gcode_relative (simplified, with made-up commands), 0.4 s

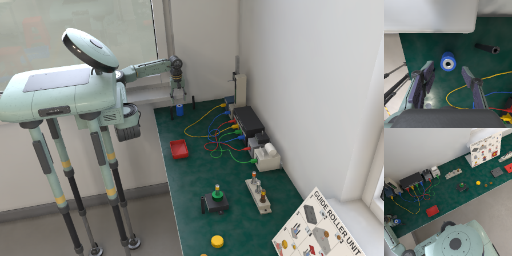R 542 454 114, 0 0 -100, 100 0 0, 62. Base. Camera 325 -1430 1175, 12 82 -56, 98 -19 -6

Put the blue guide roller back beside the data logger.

G91 G1 X0.3 Y0.6 Z-34.5
